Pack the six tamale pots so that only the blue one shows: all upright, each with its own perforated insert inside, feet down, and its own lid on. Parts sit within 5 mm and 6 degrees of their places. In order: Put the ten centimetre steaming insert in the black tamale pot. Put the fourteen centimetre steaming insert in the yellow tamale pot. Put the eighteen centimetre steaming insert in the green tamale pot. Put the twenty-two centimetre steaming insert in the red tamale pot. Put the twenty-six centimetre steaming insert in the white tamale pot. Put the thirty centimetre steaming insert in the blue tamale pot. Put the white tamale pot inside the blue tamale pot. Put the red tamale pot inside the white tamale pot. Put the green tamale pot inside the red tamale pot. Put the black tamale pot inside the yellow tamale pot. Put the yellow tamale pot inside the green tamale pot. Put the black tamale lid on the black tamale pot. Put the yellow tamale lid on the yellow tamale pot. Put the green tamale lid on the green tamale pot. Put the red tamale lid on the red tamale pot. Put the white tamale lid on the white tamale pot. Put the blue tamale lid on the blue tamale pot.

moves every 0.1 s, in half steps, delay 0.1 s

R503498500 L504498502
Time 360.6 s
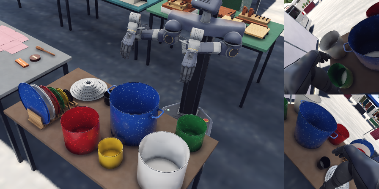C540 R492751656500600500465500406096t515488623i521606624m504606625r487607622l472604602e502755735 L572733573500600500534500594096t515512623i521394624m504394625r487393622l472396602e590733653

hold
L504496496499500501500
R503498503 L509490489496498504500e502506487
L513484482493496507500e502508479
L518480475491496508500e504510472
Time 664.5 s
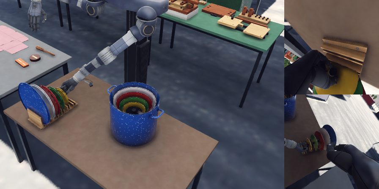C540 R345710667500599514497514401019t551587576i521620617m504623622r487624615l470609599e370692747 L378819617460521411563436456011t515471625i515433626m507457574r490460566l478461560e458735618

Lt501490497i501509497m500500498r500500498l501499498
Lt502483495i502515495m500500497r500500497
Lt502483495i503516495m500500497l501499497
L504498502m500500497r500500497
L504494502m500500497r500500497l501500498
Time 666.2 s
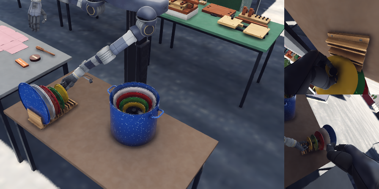C540 R345710667501599514497514401019t551587576i521620617m504623622r487624615l470609599e371692747 L378809617460521411563436456010t515469624i516435625m507455563r490458556l478458551e457730612

L529408487519490496500e515444426
L545402477530486494500e534442411
L560408471540482493500e553444404
L571416464546478493500e570446405
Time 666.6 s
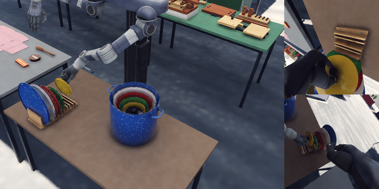C540 R345710667501599514497514401019t551587576i521620617m504623622r487624615l470609599e371692747 L386791614467538414564442450010t515469624i516435625m507455562r490457556l478458551e461718597

L576424462548476493500e582450412
L578430460550476492500e596460421
L581436460548478490500e606466431
L585442456548478490500e618474442
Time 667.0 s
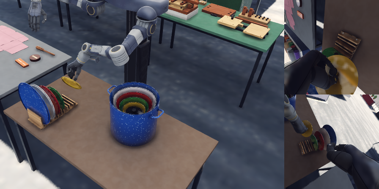C540 R345710667501599514497514401019t551587576i521620617m504623622r487624615l470609599e371692747 L403776606484569429570458443010t515469624i516435625m507455562r490457556l478458551e479707577

L588446453550476492500e626474453
L592450452550476492500
L592456452548478490500
L594460451547480492500
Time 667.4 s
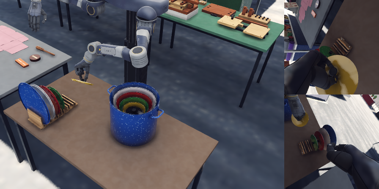C540 R345710667501599514497514401019t551587576i521620617m504623622r487624615l470609599e371692747 L423766597498590457578474443010t515469624i516435625m507455562r490457556l478458551e506702567

L596464451544480492500
L596468451543480493500e618514521
L598472450540482493500e607516529
L601478450537484493500e595516534
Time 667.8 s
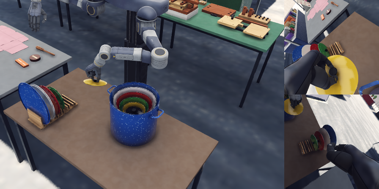C540 R345710667501599514497514401019t551587576i521620617m504623622r487624615l470609599e371692747 L443760588508599488584487448010t515469624i516435625m507455562r490457556l478458551e534704568

L601482450536484494500e585516538
L601488450531484495500e574516541
L601496450528486495500e562516540
L602504451526490495500e551512537
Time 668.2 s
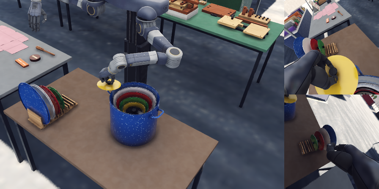C540 R345710667500599514497514401019t551587576i521620617m504623622r487624615l470609599e371692747 L465757578511598514590496456010t515469624i516435625m507455562r490457556l478458551e554707577

L601512452521490496500e543508534
L599524454517492495500e533512529
L595536458513494496500e522516523
L585554462509496497500e516518520
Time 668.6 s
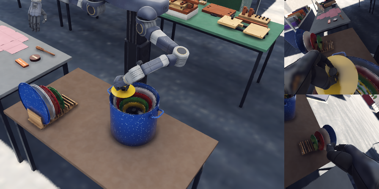C540 R345710667500599514497514401019t551587576i521620617m504623622r487624615l470609599e371692747 L487761568512595529592500461010t515469624i516435625m507455562r490457556l478458551e564710585

L572570468506498497500e505524514
L552584479e495534510
L532590487e489536505
L514576495500500500500e486528500
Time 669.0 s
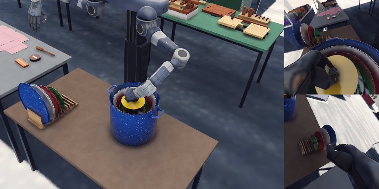C540 R345710667500599514497514401019t551587576i521620617m504623622r487624615l470609599e371692747 L501777562513593534593501463010t515469624i516435625m507455562r490457556l478458551e566716589

L506554500
L501526501t503485495i501516495
L501506501
L501498501
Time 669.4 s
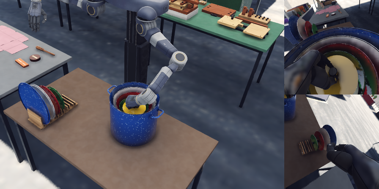C540 R345710666500599514497514401019t551587576i521620617m504623622r487624615l470609599e370692747 L502787562513593534593501463010t516469624i515435625m507455562r490457556l478458551e564721590

hold
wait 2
Lt500485495
L499498501
hold
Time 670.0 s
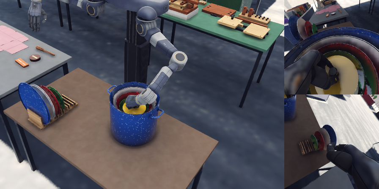C540 R345710667500599514497514401019t551587576i521620617m504623622r487624615l470609599e370692747 L502787562513593534593501463010t517469624i515435625m507455562r490457556l478458551e564721590

hold
hold
L501506504496500501500
L501512504493500504500
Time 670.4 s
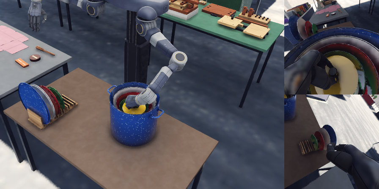C540 R345710667500599514497514401019t551587576i521620617m504623622r487624615l470609599e371692747 L502787562513594533593501463010t516469624i515435625m507455562r490457556l478458551e563721590

L501514504496500504500
L501512501
L501510501499500501500
L501510501
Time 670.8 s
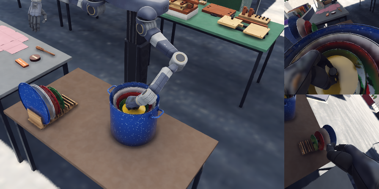C540 R345710667500599514497514401019t551587576i521620617m504623622r487624615l470609599e371692747 L502790562511595530593501463010t516469624i515435625m507455562r490457556l478458551e564723591

hold
Lt500485496i503516495
hold
hold
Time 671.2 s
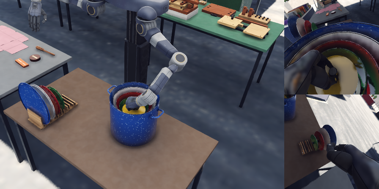C540 R345710667500599514497514401019t551587576i521620617m504623622r487624615l470609599e370692747 L502791562510595530593502463010t516469624i515435625m507455562r490457556l478458551e564724592

Lt500493498i501508498
L501498501t500500499i499500500
Lt500502500i499499500
L501496501t500502500i500497500
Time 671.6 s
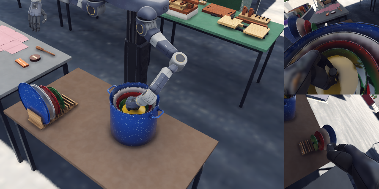C540 R345710667500599514497514401019t551587576i521620617m504623622r487624615l470609599e370692747 L502791562510595530593501463012t516471624i515434625m507455562r490457556l478458551e564724592

Lt500503500i500496500
L501492501t500508500i500493500m500501503r500501502l500501501
L500472503i500495500m500501506r500503503l501503503
L496448504r500502506l500501504
